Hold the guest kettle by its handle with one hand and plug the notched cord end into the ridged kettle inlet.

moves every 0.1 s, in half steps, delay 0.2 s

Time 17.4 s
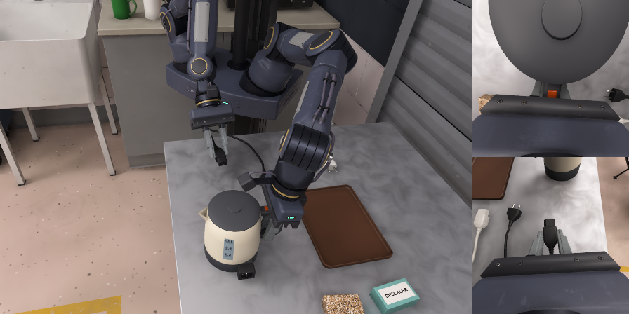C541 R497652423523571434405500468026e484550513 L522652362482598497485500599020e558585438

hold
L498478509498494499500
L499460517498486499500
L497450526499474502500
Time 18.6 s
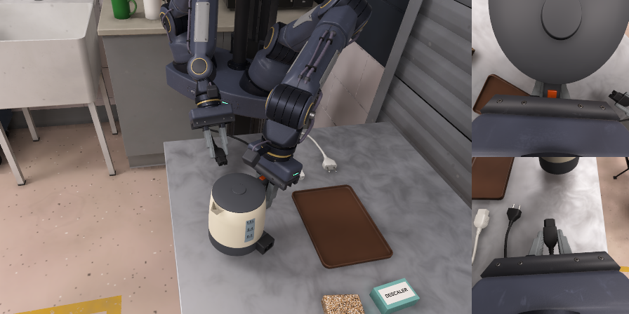C541 R497652422523571434405500467026e484550513 L519643378488598487426500568020e563562451

L474494533499446502500
L473496529499446502500
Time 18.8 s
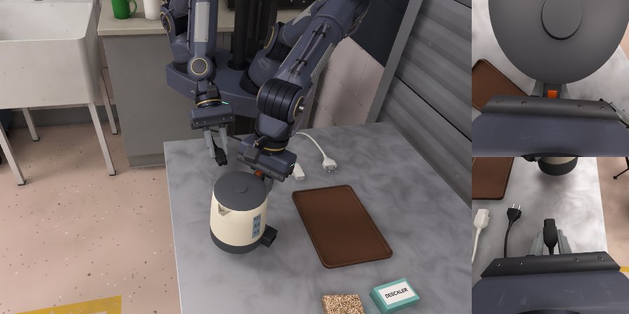C541 R497652422523571434405500467026e484550513 L516643382491598485414500550020e561559453

L472494525499448502500
L471494523499446502500
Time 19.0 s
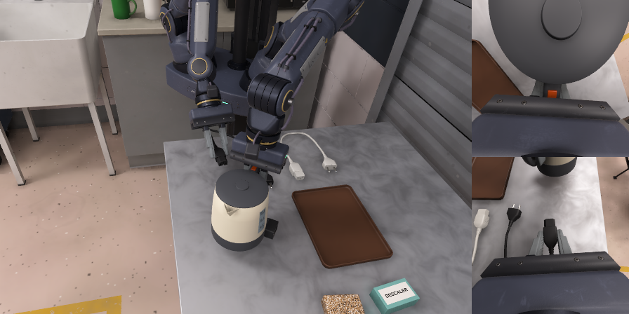C541 R497652422523571434405500468026e484550513 L514644385494598483405500532020e558556455

L472494519498448501500
L471496515498446501500
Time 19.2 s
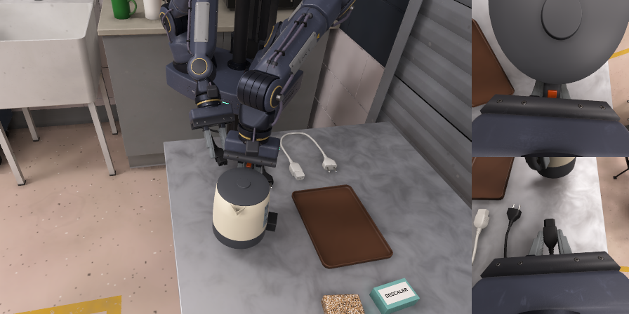C541 R497652422523571434405500468026e484550513 L511643387497598483401499512020e555554456

L470496511498446501500
L471496509498446501500
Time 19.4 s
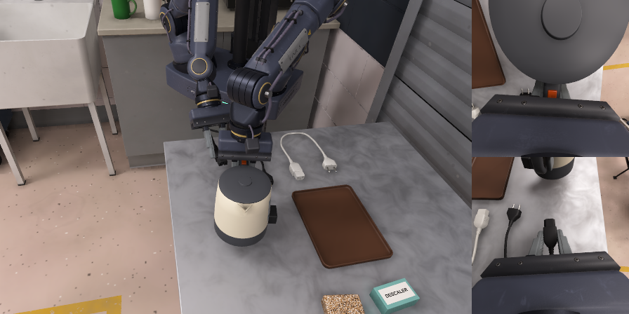C541 R497652422523571434405500468026e484550513 L508643388501598482400500491020e550554456

L473494506496446501500e462506493
L473494502496446501500e464510490
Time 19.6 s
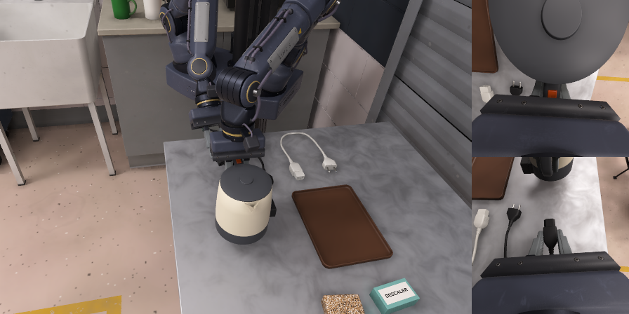C541 R497652422523571434405500468026e484550513 L505644389505599483404500471020e546554456

L477496499498446501500
L478496496498446501500
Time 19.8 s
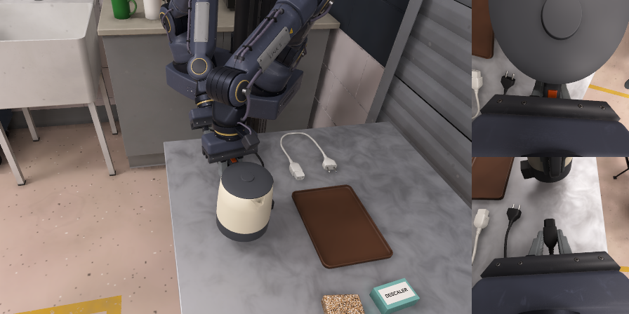C541 R497652423523571434405500468026e484550513 L502643389508598484412499452020e542555455

L479496492498446499500
L482494489498448499500
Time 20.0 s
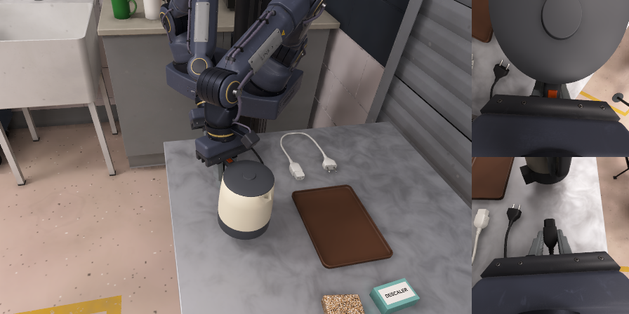C541 R497652422523571434405500468026e484550513 L500643388510599487424499435020e538556454

L486494488498446499500
L490496486498446499500
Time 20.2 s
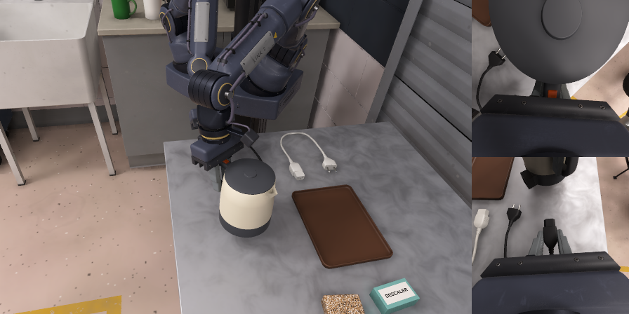C541 R497652422523571434405500468026e484550513 L498643387513599489439499421020e534558453

L490496486498446499500
L495496483498448499500
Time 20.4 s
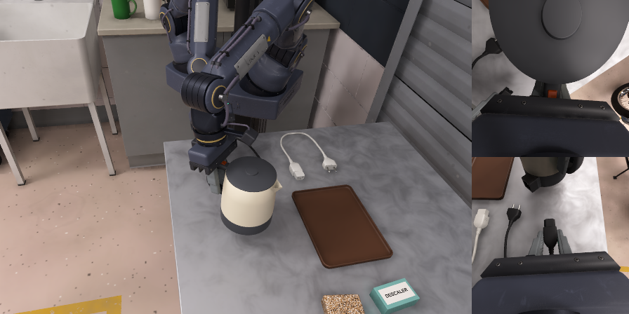C541 R497652422523571434405500468026e484550513 L496643385515599492457499410020e530561451

L499496482498448499500
L503496482498446499500
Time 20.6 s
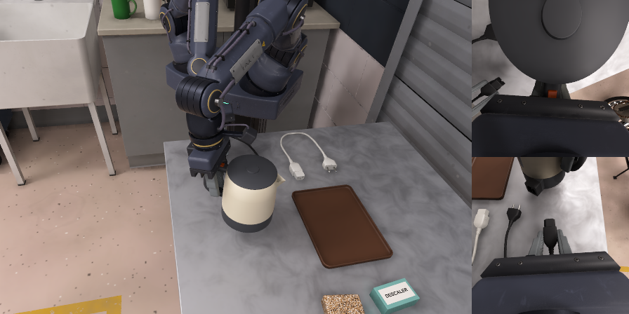C541 R497652422523571434405500468026e484550513 L496643383517598495476499403020e527564450

L505496482498446499500
L506494486499454498500
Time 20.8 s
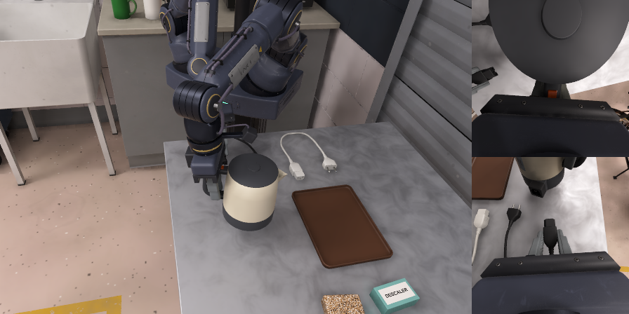C541 R497652422523571434405500468026e484550513 L496643381517599498496499400020e525567448

R500500500 L507498489499464498500
R505512488498500501500 L507512494500474500500
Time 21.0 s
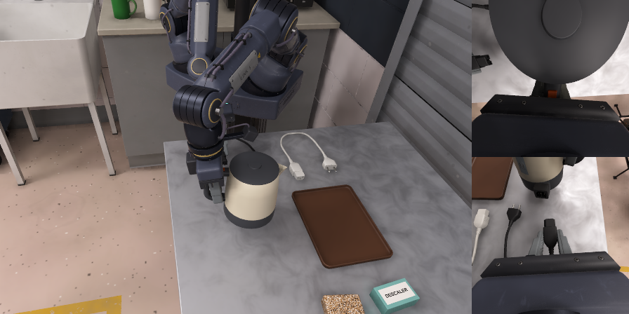C541 R497652422523571434405500468026e484550513 L497643379517599501515499401020e523571446

R508524472 L507526496499482498500
R514530462496502501500 L505532496501488498500
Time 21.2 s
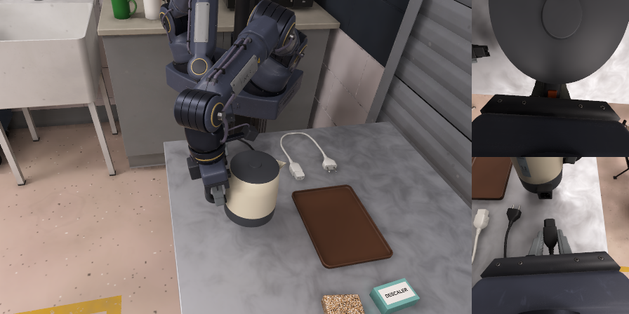C541 R497653421523571433405500468026e485552512 L497644378516599503525499403020e523573445

R511528461496502501500 L500526500501494498500
R511520467 L501518504501496498500
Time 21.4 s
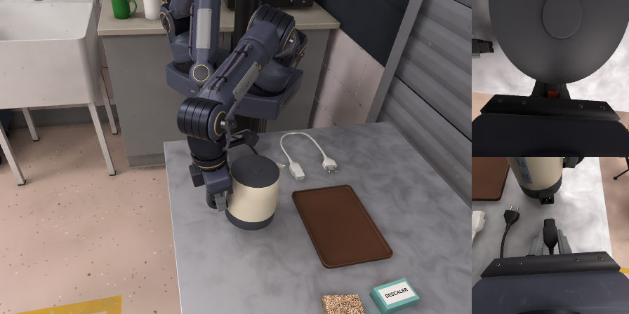C541 R498656417522571433405499468026e487556509 L498649377516599504530499405020e523576444

R508510477 L501510504
R503502489
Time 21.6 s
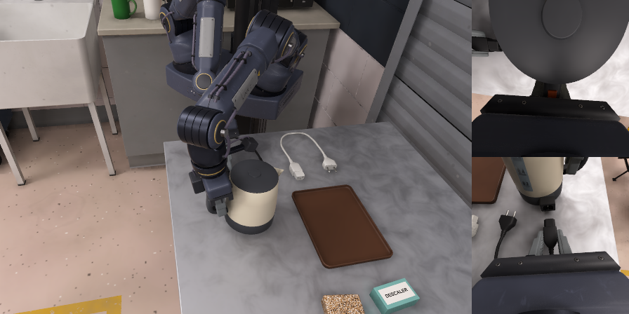C541 R500659413522570432405499468026e488559506 L498651377516599505532499405020e522577444

hold
hold
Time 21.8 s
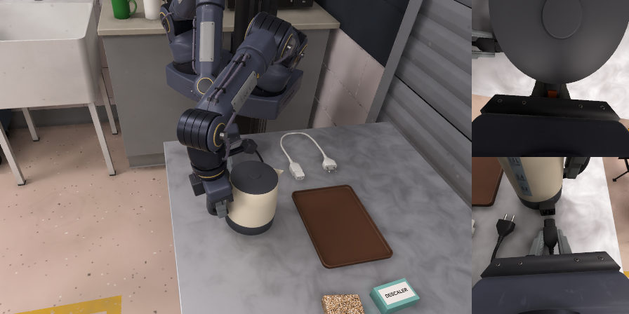C541 R500660411522570432405499468026e487560504 L498652377517598505532500405020e522578443

R504500493
R510500484498498501500
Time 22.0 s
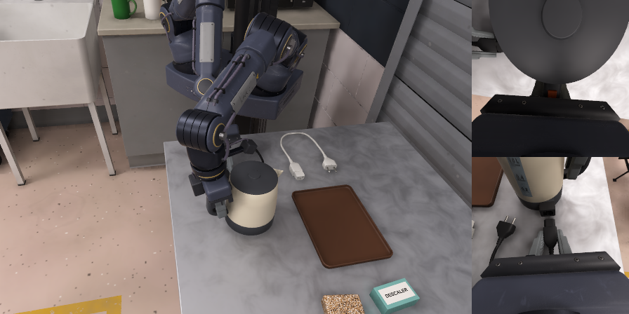C541 R500660411522570432405499468026e487560504 L498652377517598505532500405020e522578443

R507500488
R504496493
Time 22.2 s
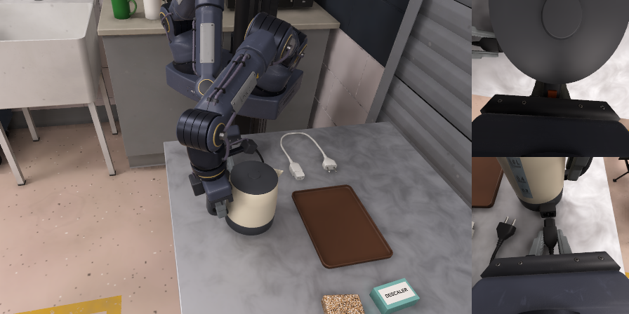C541 R501660409522570432405498468026e485561503 L498652377517598505532500405020e522578443

hold
hold
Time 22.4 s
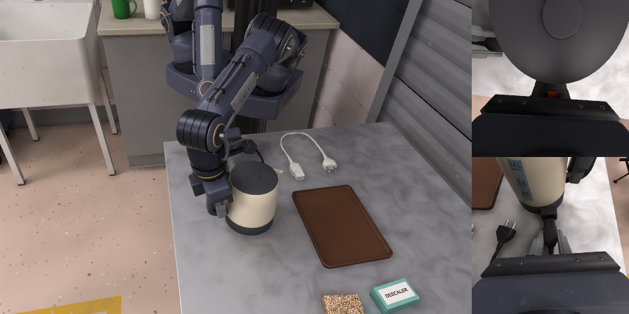C541 R502660408522570432405498468026e484562502 L498652377517598505531500405020e522578443

hold
R502498501
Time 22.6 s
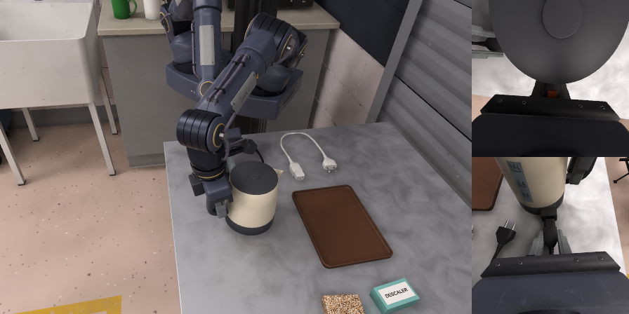C541 R502660408522570432405498468026e484562502 L498652377517598505531500405020e522578443

R502496499501500502500
R501496498
R501496498
